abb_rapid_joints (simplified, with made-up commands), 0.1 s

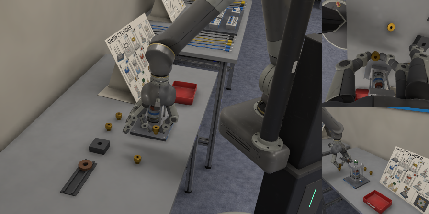R joints -86 13 -27 129 -2 45 -13, 253 348 104, 1 1 -100, 59 81 1, 19, tips 0 -22 176, 30 99 175, 0 20 178, -30 99 175. Torso joints 705. Base. Camera -653 909 824, 72 -46 -51, -51 -86 6
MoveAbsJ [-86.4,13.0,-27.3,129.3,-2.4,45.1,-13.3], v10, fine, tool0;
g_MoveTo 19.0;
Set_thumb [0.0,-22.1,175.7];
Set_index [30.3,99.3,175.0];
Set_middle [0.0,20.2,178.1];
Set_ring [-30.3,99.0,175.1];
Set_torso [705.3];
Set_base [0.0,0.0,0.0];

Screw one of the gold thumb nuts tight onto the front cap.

MoveAbsJ [-86.2,5.7,-28.9,126.4,-11.6,56.5,-13.9], v400, fine, tool0;
g_MoveTo 4.0;
Set_thumb [0.0,-13.5,172.3];
Set_index [30.3,99.1,175.1];
Set_middle [0.0,5.5,172.5];
Set_ring [-30.3,98.8,175.3];
Set_base [0.1,0.0,0.0];
